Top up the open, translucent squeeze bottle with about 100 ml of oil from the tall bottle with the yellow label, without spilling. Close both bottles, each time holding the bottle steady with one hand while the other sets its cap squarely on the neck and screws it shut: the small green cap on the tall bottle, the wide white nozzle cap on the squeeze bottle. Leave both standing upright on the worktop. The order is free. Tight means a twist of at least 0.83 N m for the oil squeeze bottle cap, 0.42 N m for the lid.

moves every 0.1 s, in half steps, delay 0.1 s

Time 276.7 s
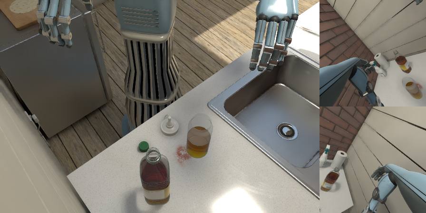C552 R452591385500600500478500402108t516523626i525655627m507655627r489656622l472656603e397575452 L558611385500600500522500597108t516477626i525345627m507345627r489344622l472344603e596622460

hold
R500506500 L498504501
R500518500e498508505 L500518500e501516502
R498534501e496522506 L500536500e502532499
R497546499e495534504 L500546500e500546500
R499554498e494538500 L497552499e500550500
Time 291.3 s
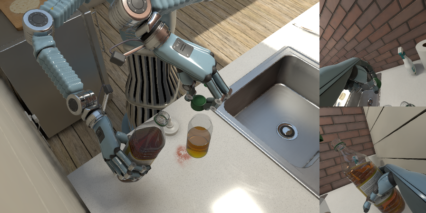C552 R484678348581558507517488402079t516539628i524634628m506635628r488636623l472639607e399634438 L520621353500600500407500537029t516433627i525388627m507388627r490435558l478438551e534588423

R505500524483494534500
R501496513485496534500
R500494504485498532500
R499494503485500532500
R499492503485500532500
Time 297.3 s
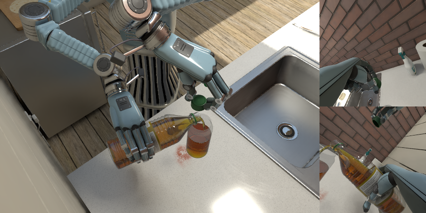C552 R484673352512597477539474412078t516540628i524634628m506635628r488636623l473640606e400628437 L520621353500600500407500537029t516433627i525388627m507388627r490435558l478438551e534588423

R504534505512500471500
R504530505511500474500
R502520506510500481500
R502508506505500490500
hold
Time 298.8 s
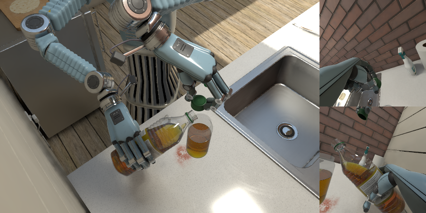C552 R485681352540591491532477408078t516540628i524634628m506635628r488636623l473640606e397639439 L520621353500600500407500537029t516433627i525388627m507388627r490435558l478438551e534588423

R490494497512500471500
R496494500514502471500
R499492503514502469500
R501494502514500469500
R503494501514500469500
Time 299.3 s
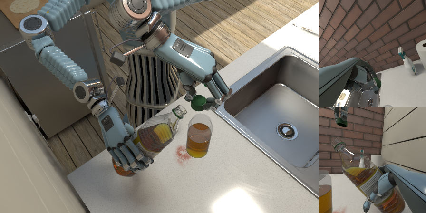C552 R485680352565576502525481405078t516540628i524634628m506635628r488636623l473640606e394641441 L520621353500600500407500537029t516433627i525388627m507388627r490435558l478438551e534588423

R506494500514502469500
R511498496514502471500
R515500490514502471500
R520500486514504471500
R525506486514504471500
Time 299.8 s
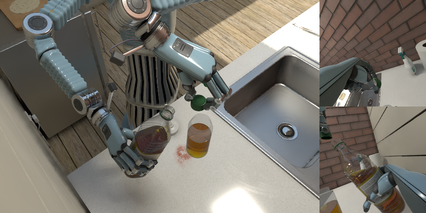C552 R489680351585553510519488402078t516540628i524635628m506635628r488637623l473640606e398638438 L520621353500600500407500537029t516433627i525388627m507388627r490435558l478438551e534588423

R525510486512504471500
R523512489512504471500
R524516490512504471500
R520518492511504474500
R517522495509504479500 L496500501
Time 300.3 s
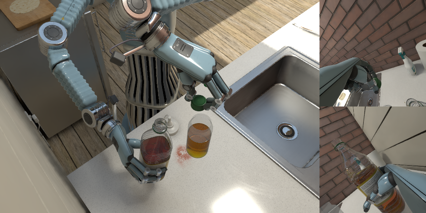C552 R496683347596525512514497401078t516540628i524635628m506635628r488637623l473640606e408644435 L520621353500600500407500537029t516433627i525388627m507388627r490435558l478438551e534588423

R512524497507504484500 L486504497
R508524499505502491500 L468510491e463496498
R502522499501502497500 L443518481e428492498
R498518501 L423524474500500500500e401504494
R498512501 L416526473e397526489
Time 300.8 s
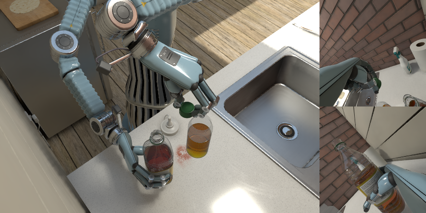C552 R499690347598513511511500401078t516540628i524635628m506635628r488637623l473640606e414653435 L511625349500600500407500537029t516433627i525388627m507388627r490435558l478438551e525588422

R500506500 L421530475
R501502502 L445536481
L468538489
L485530495
L496518500
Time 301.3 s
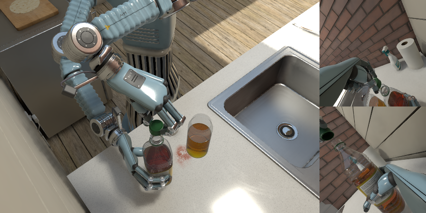C552 R499692347598514511511500401078t516540628i524635628m506635628r488637623l473640606e415654435 L495634344500600501407500537029t516433627i525388627m507388627r490435558l478438551e503598420

L501508502
hold
hold
hold
L501500502
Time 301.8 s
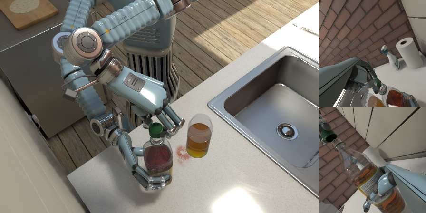C552 R499692347598514511511500401078t516540628i524635628m506635628r488637623l473640606e415654435 L495636344500600500407500537029t516433627i525388627m507388627r490435558l478438551e503599419

hold
L500504500499500498500
L497508499498500494500
L497514499497500493500
L497518499498500494500
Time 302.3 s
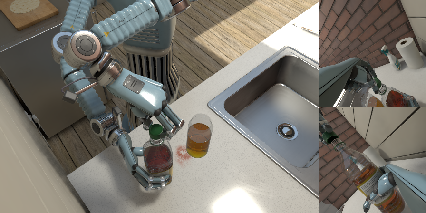C552 R499692347598514511511500401078t516540628i524635628m506635628r488637623l473640606e415654435 L495638343503600499407503537029t516433627i525388627m507388627r490435558l478438551e503599419

L500522500
L501520502
L501516502
L500512500500502500500
L500506500500512500500
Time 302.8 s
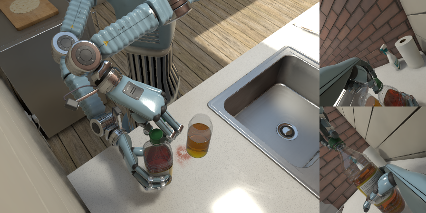C552 R499692347598514511511500401078t516540628i524635628m506635628r488637623l473640606e415654435 L495643343504600498407505537029t517433627i525388627m507388627r490435558l478438551e504601418

L500504500500524500500e546466508
L504504500504532505500
L506504500506536509500
L504504499504556505500
L502504499503580501500
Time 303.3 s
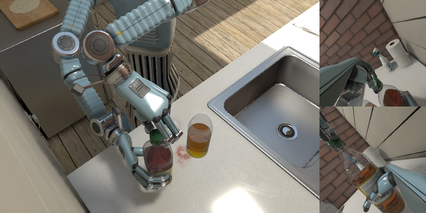C552 R499692347598514511511500401078t516540628i524635628m506635628r488637623l473640606e415654435 L495643343500600500421500562029t517433627i525388627m507388627r490435558l478438551e517594419

L503506503501590502500
L503506503501590502500e632496536
L501506504501592502500
L501506504502592499500
L505506502500586500500
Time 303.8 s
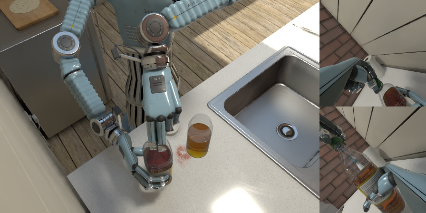C552 R499692347598514511511500401078t516540628i524635628m506635628r488637623l473640606e415654435 L495643344500600501495499600029t517433627i525388627m507388627r490435558l478438551e551591427

L504506500501580502500
L504506499501576502500
L503506497501574502500
L503504497500574500500e509568475
L503504497498580501500e487584456
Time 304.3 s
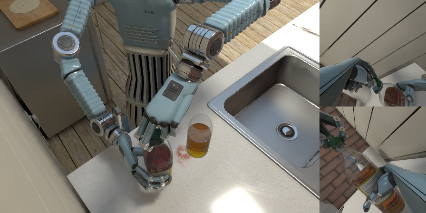C552 R499692347598514511511500401078t516540628i524635628m506635628r488637623l473640606e415654435 L496643344501600501564499577029t517433627i525388627m507388627r490435558l478438551e566601430

L504506499499580503500
L502506499501564502500
L500504500500546500500
L500504500500538500500
L502504499502536499500
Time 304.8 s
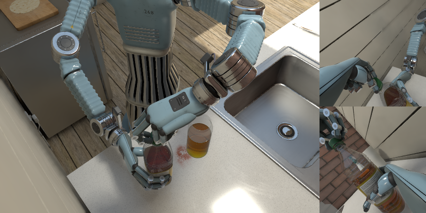C552 R499692347598514511511500401078t516540628i524635628m506635628r488637623l473640606e415654435 L496643343500600500596500528029t517433627i525388627m507388627r490435558l478438551e556615419

L502504499502532499500
L499506503499520498500
L499504503499508498500
hold
hold
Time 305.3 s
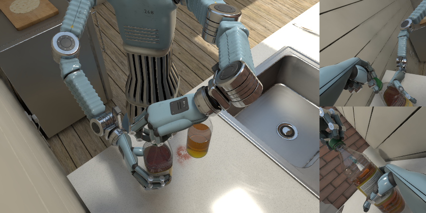C552 R499692347598514511511500401078t516540628i524635628m506635628r488637623l473640606e415654435 L496643343499600500600501509029t517433627i525388627m507388627r490435558l478438551e539615413

Lt500490498i500508498m499508498
Lt500497500i500503500m500503500
Lt500501500i500499500m500499500l500500501
Lt500503500i499497500m501497500l500500501
L500504500t500504500i499495500m500495500l501500500
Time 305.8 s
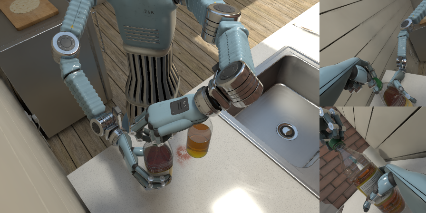C552 R499692347598514511511500401078t516540628i524635628m506635628r488637623l473640606e415654435 L496643343500600500600500509032t517435627i526386627m507386627r490435558l478438551e539615413

Lt500512501i500488500m500488500r501503504l501500502
Lt499513501i500488500m500488500r501503506l502503505
Lt499508501i500495500m500495500r500499507l502503506
Lt499501500i500501500r500500505l501501506
Ll501499505
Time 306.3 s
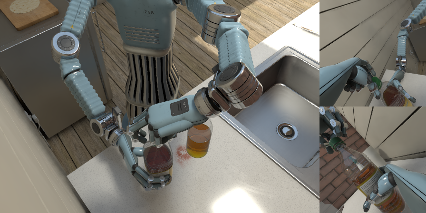C552 R499692347598514511511500401078t516540628i524635628m506635628r488637623l473640606e415654435 L496644343500600500600500509056t516447628i525375627m507375627r491437564l479441557e539615413

Lr500500503
Lm500501500r500500503
L500500500500498500500l501500502
L500500500500486500500r499500503
L501498502500472500500
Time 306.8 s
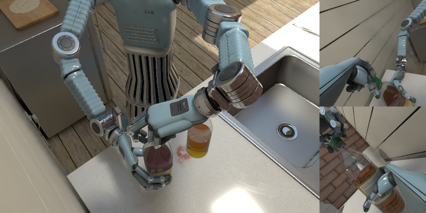C552 R499692347598514511511500401078t516540628i524635628m506635628r488637623l473640606e415654435 L496644343500600500599500511052t516445628i525376627m507376627r491437569l479440562e539616413

L503498503500466500500r500500502
L501500502498466501500
L497500503498466501500e561488534
L499500503500460500500
L501498502500444500500
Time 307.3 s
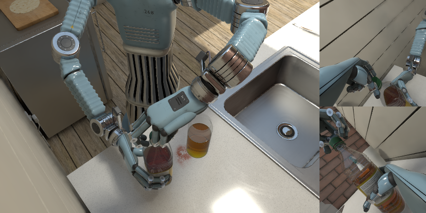C552 R499692347598514511511500401078t516540628i524635628m506635628r488637623l473640606e415654435 L496644343501600500590499543052t516445628i525376627m507376628r491437571l480440563e559615421

L499498503500430500500e544454547
L498498505498426501500
L497500503498428501500
L496500501500426500500
L498498501500418500500e458458491
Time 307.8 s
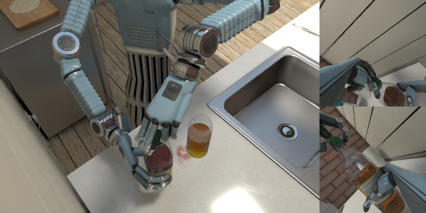C552 R499692347598514511511500401078t516540628i524635628m506635628r488637623l473640606e415654435 L496644344500600501545499589052t516445628i525376627m507377628r491437571l480440563e567604430

L497496499497410499500
L497496497497404499500
L499496496499402498500e383474458
L499498498500400496500
L497496499500400496500e348496467
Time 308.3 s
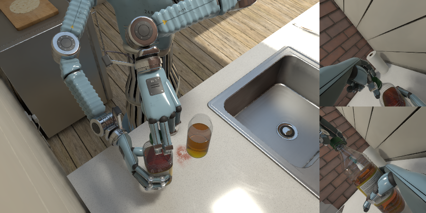C552 R499692347598514511511500401078t516540628i524635628m506635628r488637623l473640606e415654435 L495644343498600500460499591052t516445628i525376627m507377628r491437571l480440563e547595423

L497498499501414497500
L498496501501430497500
L501500502501438497500
L499500503499454498500
Rt499509501m501495500l499498501 L497500503499478498500
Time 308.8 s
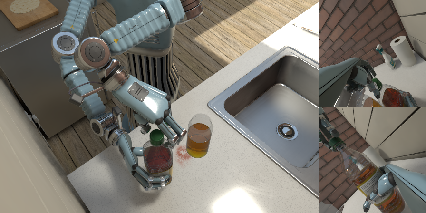C552 R499692347598514511511500401078t516540628i524635628m506635628r488637623l473640606e415654435 L495644343499600500409499542052t516445628i525376627m507377628r491437571l480440563e512600417

hold
hold
hold
L497500499t500495500i500505500m500505500
L497500499
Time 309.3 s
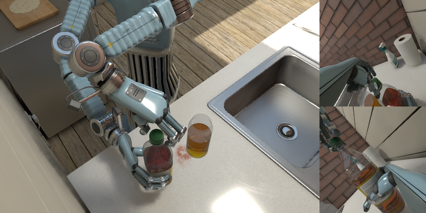C552 R499692347598514511511500401077t516541629i524635628m506635628r488637623l472640606e415654435 L495644343500600500407500537052t516445628i525377627m507377628r491437571l480440563e506603417

Li500505500m500505500
Lt500496499i500505500m500505500
Li500505500m500505500
Lt500496499i500505500m500505500
Lt500495499i500505500m500505500
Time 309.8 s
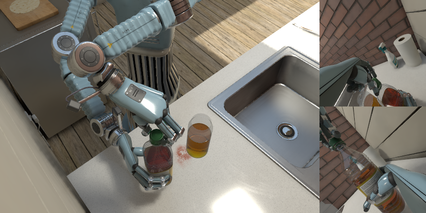C552 R499692347598514511511500401077t516541629i524635628m506635628r488637623l472640606e415654435 L495644343500600500407500537036t516438627i525385627m507385628r491437571l480440563e506603417

Lt501500500i500505500m500500499
Lt500499500i501500500m500501500
L500500500500504500500t500495500i500502500m500504499r499500499l500499498
L500500500500524500500t500488499i499505499m499508499r499500496l501500496
L501500502500546500500i499506499e588454506
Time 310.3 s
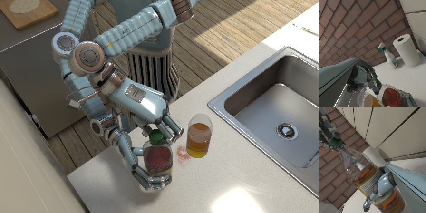C552 R499692347598514511511500401077t516541629i524635628m506635628r488637623l472640606e415654435 L495644342500600500409500541032t516435627i526388628m507386627r491437570l479439562e506603417

L503500503500558500500i499506499m500508498r500500496l501500496
L501500504501570502500t500489498i499507499m500509498r500500496l501500497
L499500503501580502500t500488497i499508498m500510497r500500496l501500497
L501500504501586502500t500487497r500500496l501500497
L503500503501588502500r500500496l500500497e622502536
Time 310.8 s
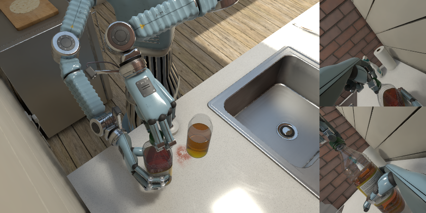C552 R499692347598514511511500401077t516541629i524635628m506635628r488637623l472640606e415654435 L494644343501600500452500588029t517433627i525389627m506387627r491438564l479439556e535594420

L503500503501586502500r500500496l500500497
L503500503501586502500r499499497l500500497
Rm500495500r501497500l501499501 L503502503501586502500
L505502502501582502500r499498498l500499498
L504500500501578502500
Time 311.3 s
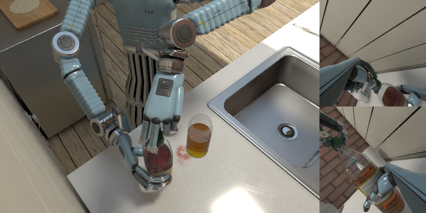C552 R499692347598514511511500401077t516541629i524635628m506635628r489637623l473640606e415654435 L495644344501600501531499595029t516433626i526389627m506387627r490438559l478439552e563598429

L503500497500574500500
L505500496500576500500r500498499l501499499e498564473
L506500498501582502500
L502500499500566504500
L498500501500534504500
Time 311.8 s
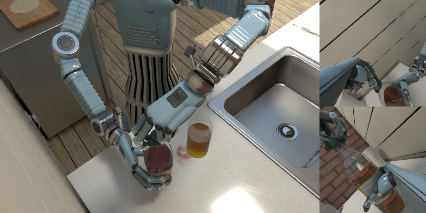C552 R499692346598515510510500400078t516541629i524635628m506635628r489637622l473640607e415654435 L496644343501600500586499551029t520433627i526387627m506387627r491435557l478437551e565612425

Lt495488498
L500500504
hold
hold
Lt493488498i499511499
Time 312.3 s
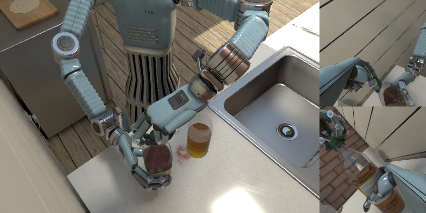C552 R499692346599514509509500400078t516541629i524635628m506635628r489637622l473640607e415655435 L496644343500600500590500544029t520433627i525387627m506387627r491435557l478437551e562615422

hold
hold
L501500504
hold
hold
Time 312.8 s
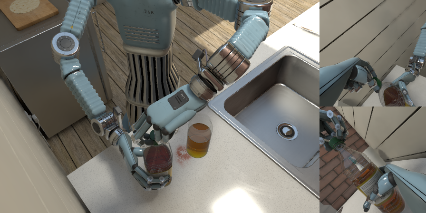C552 R499692346599514509509500400078t516541629i524635628m506635628r489637622l473640607e415655436 L496644344500600500590500544029t519433628i525387627m506387627r491435557l478437551e562615422

hold
L499500503500516500500t493488497m501509498
L501500502500526500500
L498500501502520499500
hold
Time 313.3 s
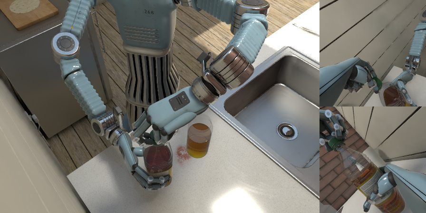C552 R499692346599514509509499400078t516541629i524635628m506635628r489637622l473640606e415655436 L496644343499600500593501536029t516433627i525386628m506388627r491435557l478437551e560616421

hold
Rt501509500r500497501l500499500
Lt497490497i499510498m501507498
Lt497494499i500504500m501505499r499500501
Lt498508502i500490502m501493501r500504512l502504505
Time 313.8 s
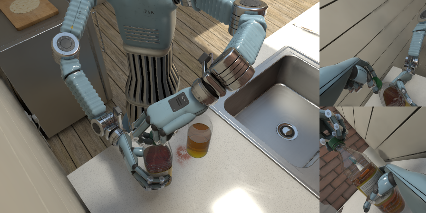C552 R499692346599514509510499400079t516540628i525635628m506636628r489637623l473640606e415655436 L496644343500600500594500535030t515433627i525386628m506388628r491435557l478437551e558616420

Lt500526503i500475504m500480502r498485550l505504532
Lt502538501i500471502m500469502r495441566l501476562
L501500502t503533498i499475497m499464498r495418550l494425556
Lt502520497i499482496r498429518l487408521
Lt501511497i500488497r503466499l493435492
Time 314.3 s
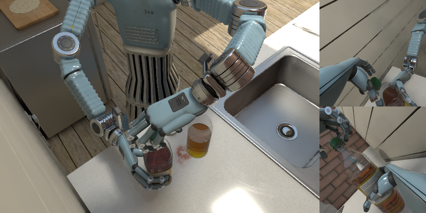C552 R499692346598514511511500401079t516540628i524635628m506636628r489637623l473640606e415655435 L496644344500600501594500533101t516470628i525354629m507351629r485373628l477393621e558616420

Lm500497499r503484496l498474488
Lr502489496l502492494
Ll500494495
hold
R500502500t501508501i500491501m500496500r500498500 Lt500499501i500503500m500503500r500502500l499498498
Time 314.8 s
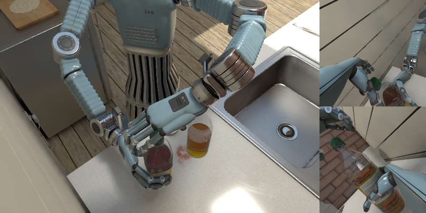C552 R499692347598514511511500401079t516540628i524635628m506636628r489637623l473640606e415654435 L496644344500600501594500533108t516478626i525345628m506345627r489344622l473348606e558616420

Rt500504501i500496501m500498500r500499500l500499500 L500492500t500492501i500505500m500505500r500505500l500504501
Rt500499500i500501500m500501500r500501500l500501500 L500480500t500490500m500505500
Rt499497500i500502500m500502500r500503500l500503500 L500464500i500504500m500505500r500505500
Rt499496500i500504500m500504500r500504500l501501501 L501452502t499498501i500504500m500505500r500505500
Rt499493501i500515500m500515500r500514500l500511500 L500454500t500500499i500504499m500504500
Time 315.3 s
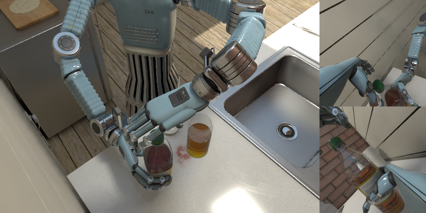C552 R499692347598514511511500401084t516537628i525638628m506638628r489640623l473643606e415654435 L496639344500600500594500533100t517467627i525351628m506351627r489350622l473351607e556614419

Rt500484497m500517499r500512500l498518492 L498466501t500499501i500501500m500501500
Rt500482495i500512499m500513499r500509499l499510496 L497482510499502496500t500500501i500501500m500501500r500501500
Rt500490497i500506499r500506499l500501500 L498496522495502493500t500499501i500502500
Rt500499500l500498502 L496506545491506488500t500497501i500504501m500502501
Rt500503501i500501500 L494512567487510484500t500501500i500501500m500501500
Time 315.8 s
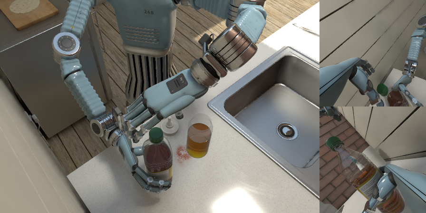C552 R499692346598514511511500401108t516520626i525655627m507655627r489655622l472656603e416654435 L496633347504600498595497532097t516468629i525355627m506354627r489354622l473351607e556610420

R494496500 L491516587485510478500t500501499e563482546
R486494501 L489520599483512474500t500501498e559478552
R470490499 L493530597486510480500t500499498e551482549
R453488495 L499544584490502487500e548494546
R440484494 L507560568497492497500
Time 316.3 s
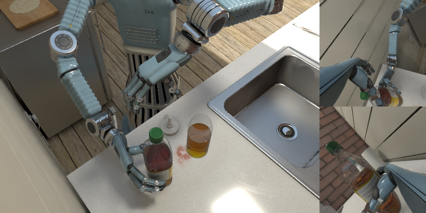C552 R494691346598514511511500401108t516523626i525655627m507655627r489656622l473654604e413653435 L495640370523596482595482526096t516468627i525355627m506355627r489354622l473351606e572606432

R430482497 L515576554506484509500
R425476506500502500500 L521588543508478516500
R425472517500506500500 L523594536509474518500
R425466527500510500500 L523594536510472520500
R425462540500512500500 L523592536510472520500
